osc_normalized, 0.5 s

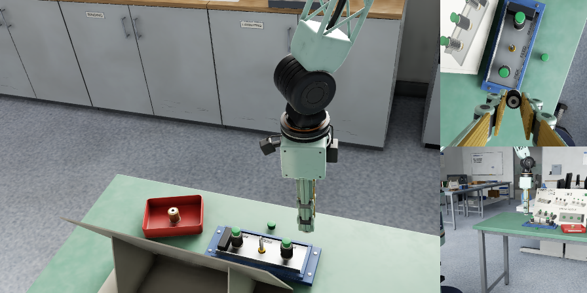R 589 454 131, -2 -1 -100, 15 -99 0, 27. Camera 435 1161 921, 34 -70 -63, -93 -35 -11

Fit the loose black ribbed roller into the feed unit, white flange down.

[0.513, 0.174, -0.031, -0.002, 0.000, -0.209, 1.00]
